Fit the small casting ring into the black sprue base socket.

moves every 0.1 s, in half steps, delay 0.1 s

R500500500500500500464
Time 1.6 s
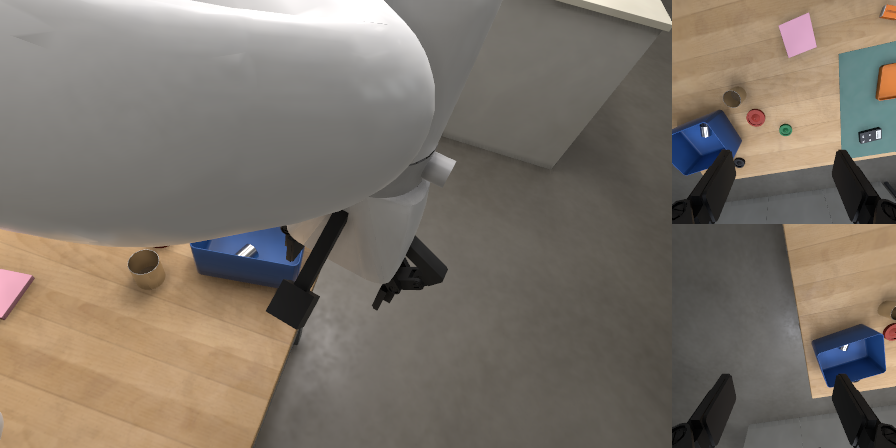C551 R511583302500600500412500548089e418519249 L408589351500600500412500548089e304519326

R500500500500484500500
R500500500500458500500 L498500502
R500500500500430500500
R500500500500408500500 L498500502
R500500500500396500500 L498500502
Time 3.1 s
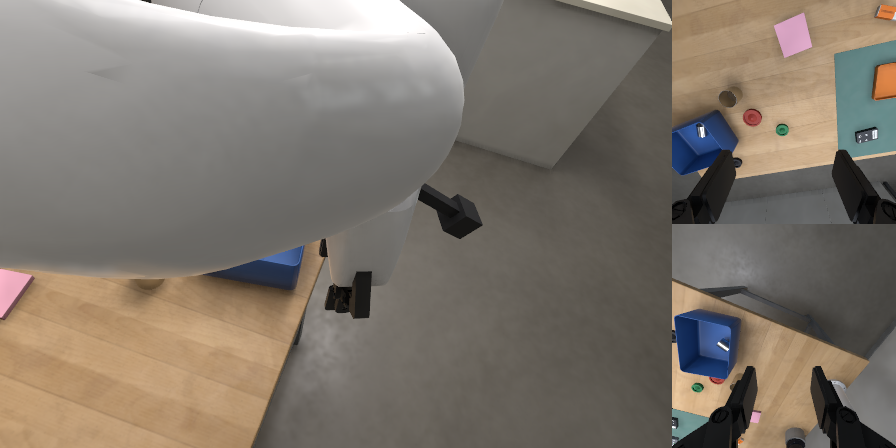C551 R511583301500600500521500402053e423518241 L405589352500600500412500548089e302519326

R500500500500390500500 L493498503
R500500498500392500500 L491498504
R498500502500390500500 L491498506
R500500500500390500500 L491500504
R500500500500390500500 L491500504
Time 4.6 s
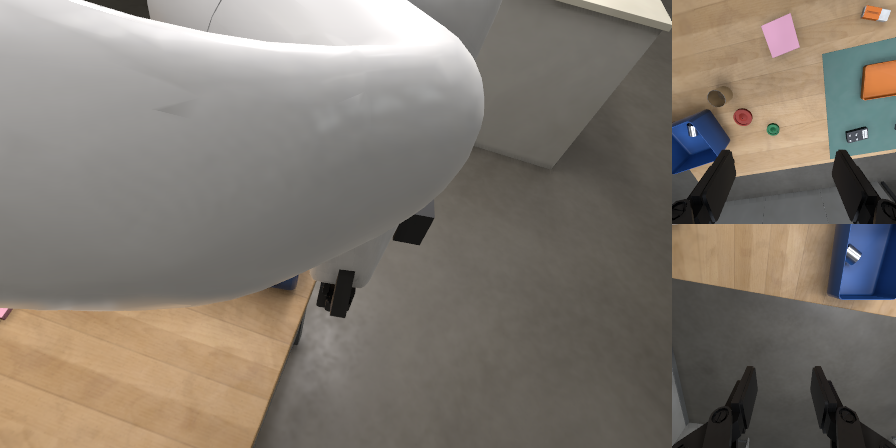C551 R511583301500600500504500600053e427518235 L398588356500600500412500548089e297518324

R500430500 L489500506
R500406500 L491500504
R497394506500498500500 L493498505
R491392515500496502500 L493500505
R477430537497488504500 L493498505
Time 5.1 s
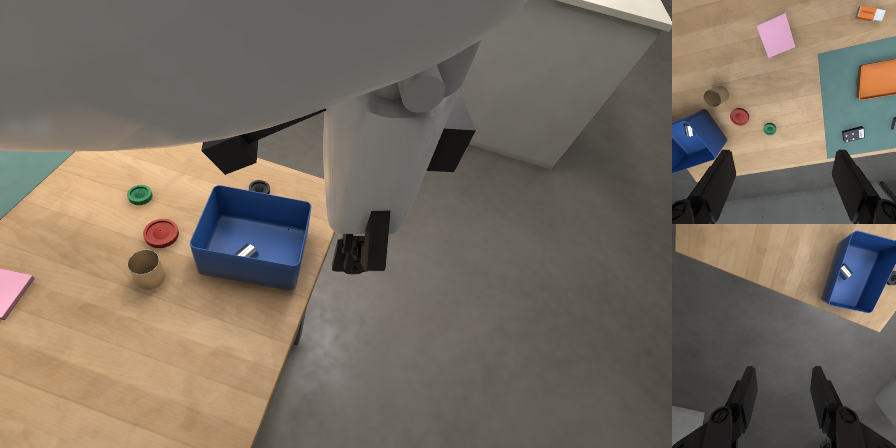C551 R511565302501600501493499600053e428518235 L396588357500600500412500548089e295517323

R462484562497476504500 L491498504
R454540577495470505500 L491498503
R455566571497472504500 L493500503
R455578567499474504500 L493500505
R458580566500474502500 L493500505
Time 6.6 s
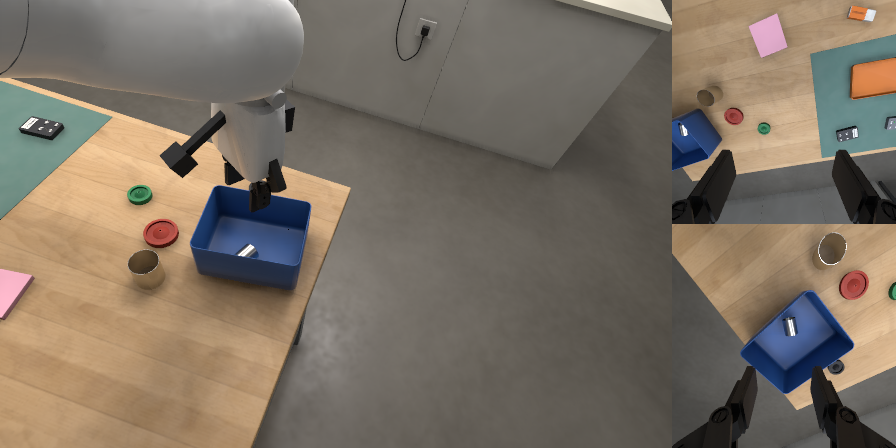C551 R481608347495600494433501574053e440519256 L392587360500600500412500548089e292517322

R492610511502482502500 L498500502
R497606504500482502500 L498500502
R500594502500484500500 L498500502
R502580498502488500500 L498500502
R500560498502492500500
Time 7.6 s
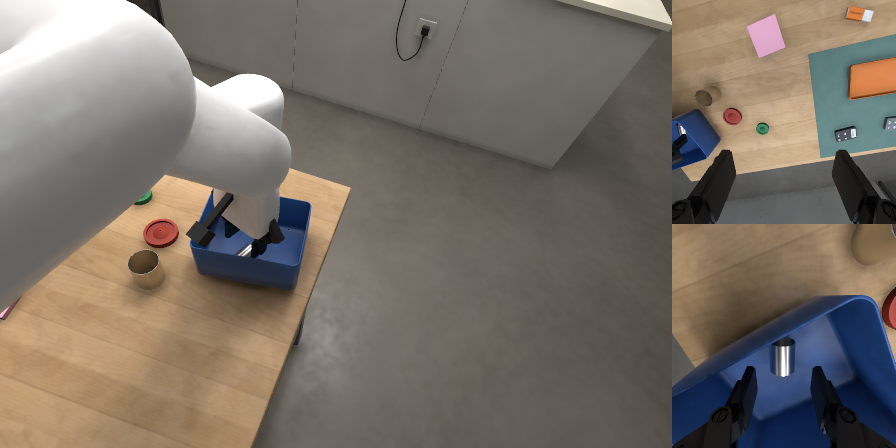C551 R479642349494600493420499560053e448524271 L391587360500600500412500548089e291517322

hold
R502512500
R504528501
R502544498
R504548501500502498500
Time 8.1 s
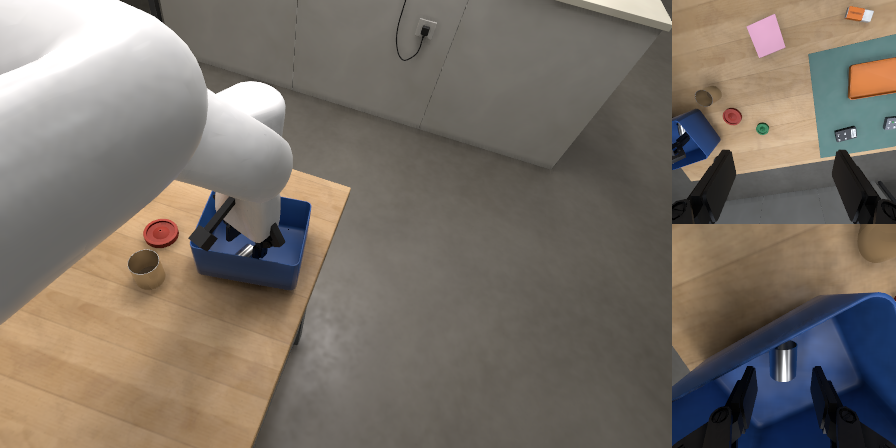C551 R480645349494600492420499560053e449525273 L391587360500600500412500548089e291517322

R500542500
R500530500500500500460
R500514502502500500460
R500506500500500500460
R500502500500500500460
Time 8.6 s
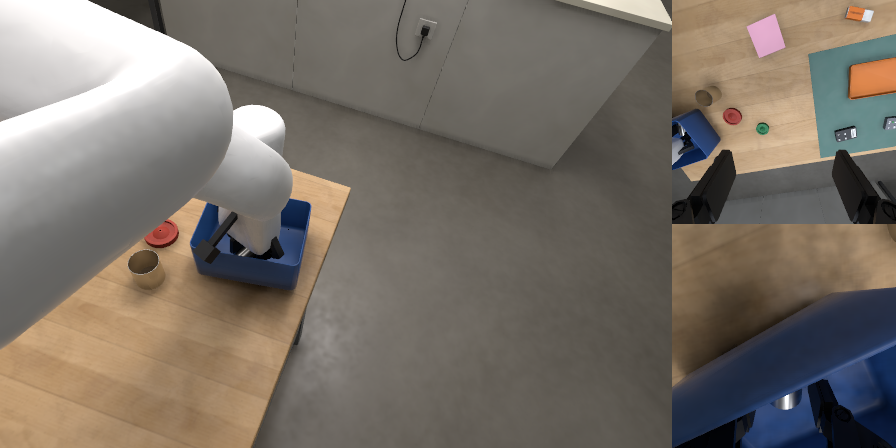C551 R480653349494600492420500560048e452528277 L391587360500600500412500548089e291517322

R500500500500500500460
hold
hold
R500500500
hold
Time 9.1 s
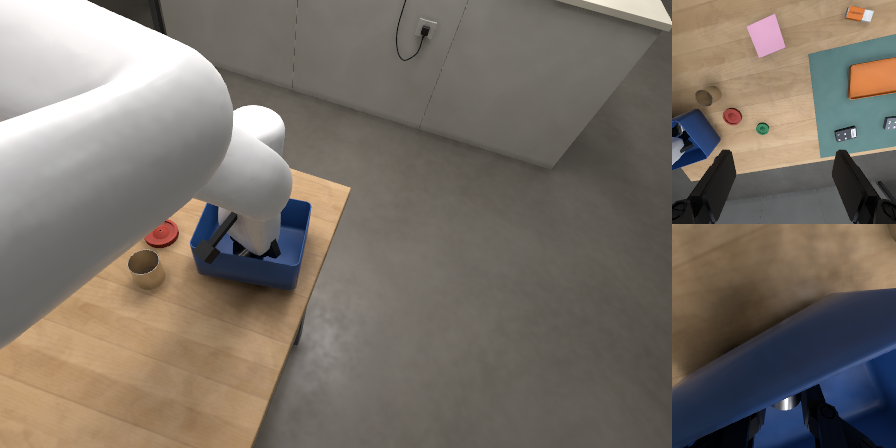C551 R480654349494600492420500560031e452528277 L391587360500600500412500548089e291517322

hold
R500484500
R500466500
R502436502
R500418498
R503398492500504500500
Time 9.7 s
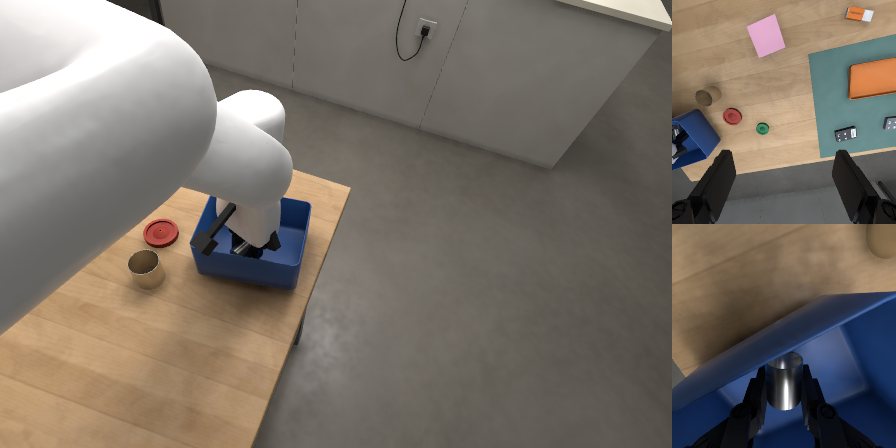C551 R480645349494600492420500560031e450526274 L391587360500600500412500548089e291517322

R502400476500508500500
R502424443500516500500
R503450413498524502500
R507478392498530502500
R508492390500532502500
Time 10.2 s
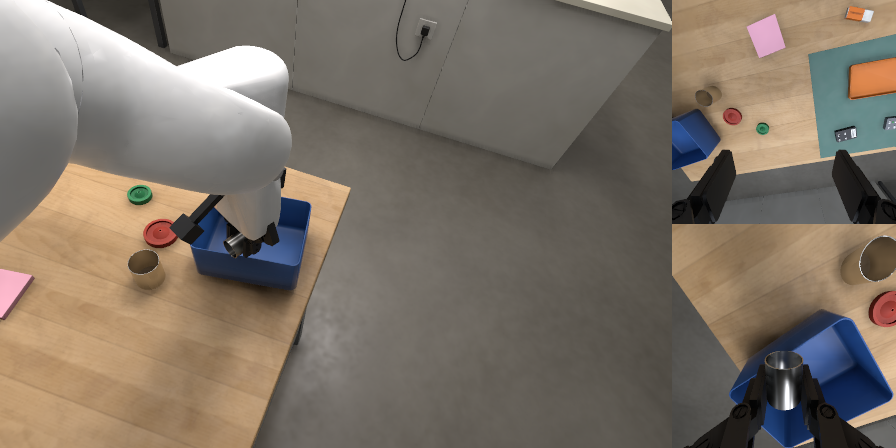C551 R481626336493600493429500570031e441519257 L391587360500600500412500548089e291517322

R506506389500532500500
R508516390498532500500
R505538403498530500500
R505562416498530500500
R501584449500522500500
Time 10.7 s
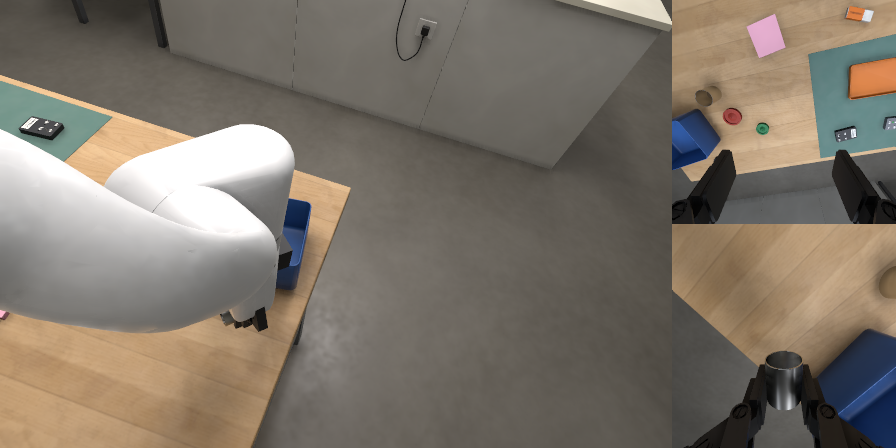C551 R483631310492600495451500587031e431517240 L391587360500600500412500548089e291517322

R502592480500514500500
R499590496500508500500
R500574500
R500552502502502498500
R500534502500502498513
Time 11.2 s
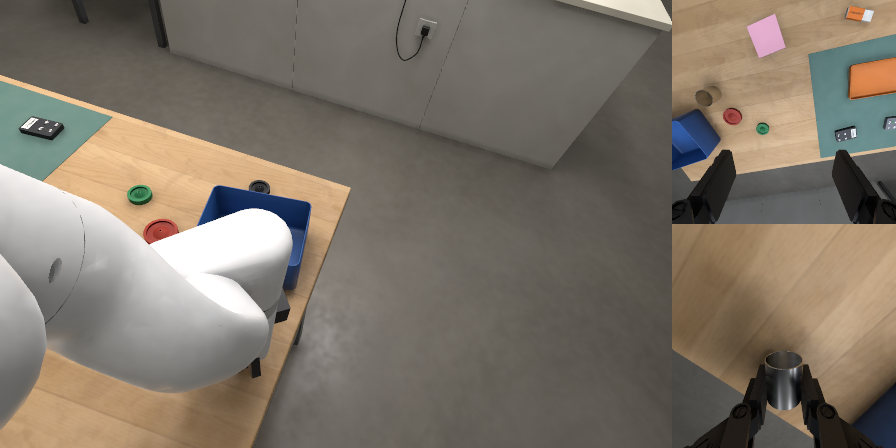C551 R483651305491599496460500592031e439518250 L391587360500600500412500548089e291517322

R500516502
R500508500
hold
R500500500
hold
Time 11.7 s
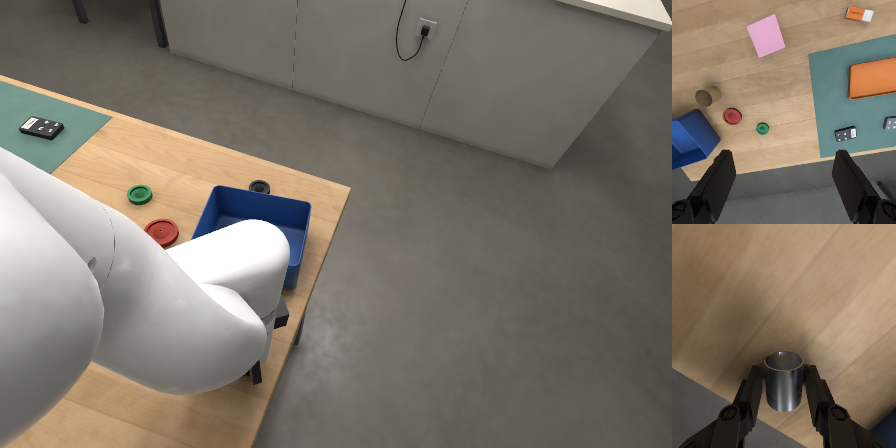C551 R483655305491600496461500592044e442519253 L391587360500600500412500548089e291517322

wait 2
R500500500497500506500
R500498500496500513500
R500496500492500523500
R500496500488500530500
R500496500486500534500
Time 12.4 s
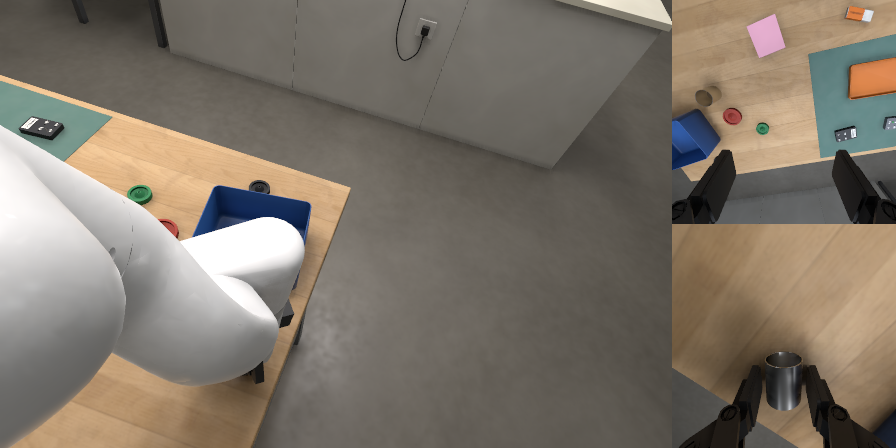C551 R483654305483598493461500592044e444519255 L391587360500600500412500548089e291517322

R500496500485500536500
R502496500485500538500
R502496498483502538500
R502498500483502538500
R502498500485500538500
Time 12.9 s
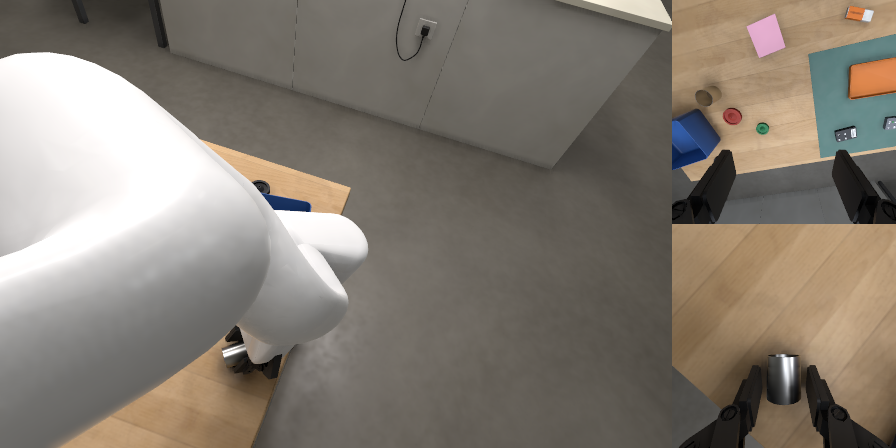C551 R483653305457589482461500592044e455524265 L391587360500600500412500548089e291517322

R504500501485500536500
R504500501486500534500
R504500503489500527500
R504498501493500519500
hold
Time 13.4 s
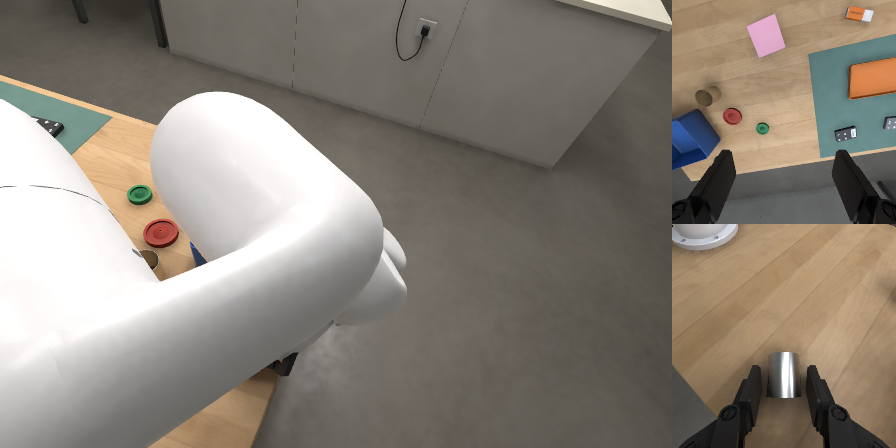C551 R484653305432568471461500592044e469535275 L391587360500600500412500548089e291517322

R500500500497500504460
R498502500500500500460
R498502500500500500460
R498500500500500500460
R500500500
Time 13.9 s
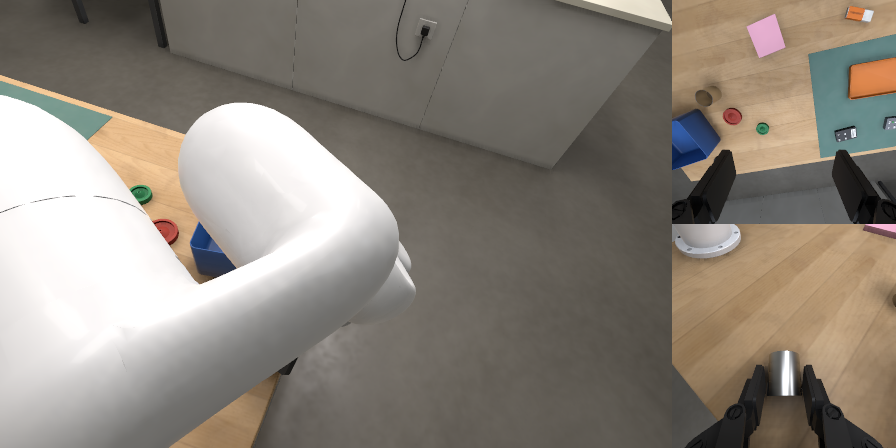C551 R484653305430565470461500592033e471537276 L391587360500600500412500548089e291517322

hold
hold
hold
hold
R500484500
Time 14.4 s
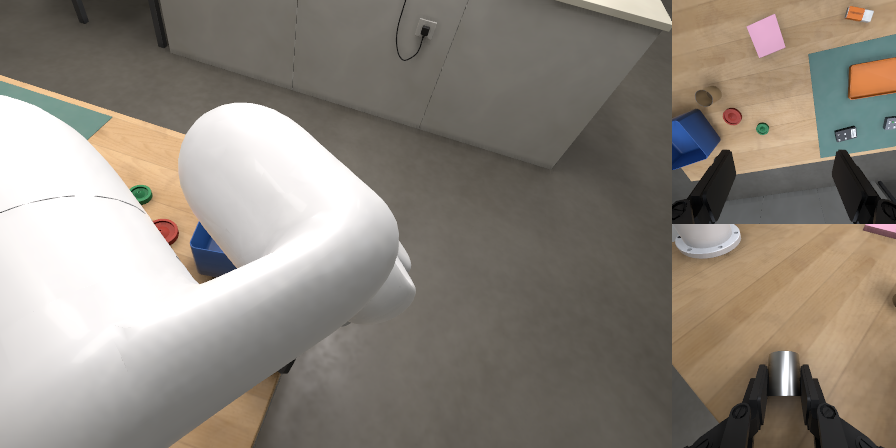C551 R484653305430564470461500592031e471537276 L391587360500600500412500548089e291517322

R500464502500502498500
R501432506501504496500
R501412508499504494500
R501398518498506487500
R499398530499510484500
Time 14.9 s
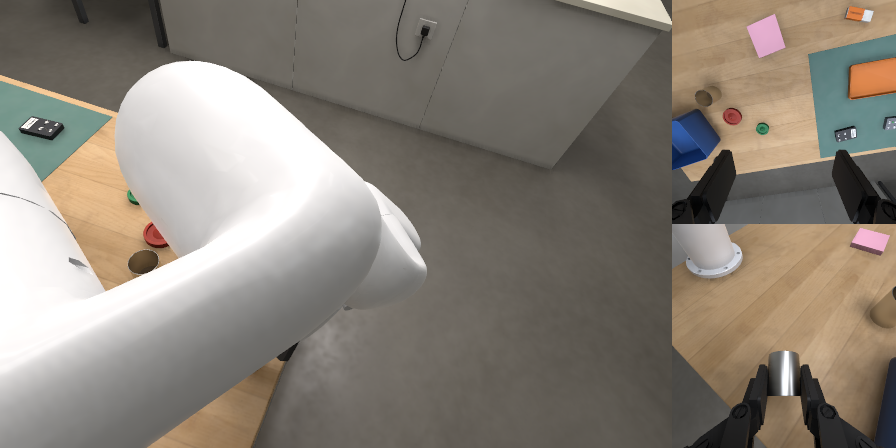C551 R484639307432567472464502593031e465531271 L391587360500600500412500548089e291517322

R497414552498514477500
R496440568497518471500
R494468580498518467500
R497488583498520465500
R497498583498520465500
